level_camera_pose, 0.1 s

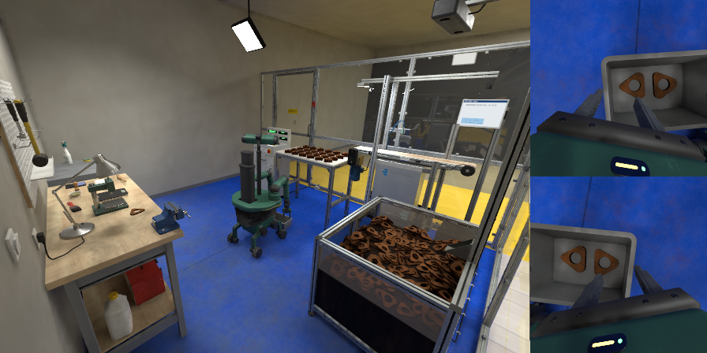R 289 1485 2605, 6 99 16, 93 0 -36, 67. L 112 1485 2757, 15 98 9, 53 0 -85, 67. Base. Camera 1647, 0 33 94, 100 0 0
R572871901506599516593500464067 L528871939515598509553500415067 B500500500

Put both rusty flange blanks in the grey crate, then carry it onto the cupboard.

R575871899509598515587500450065 L526871941514598512565500424065
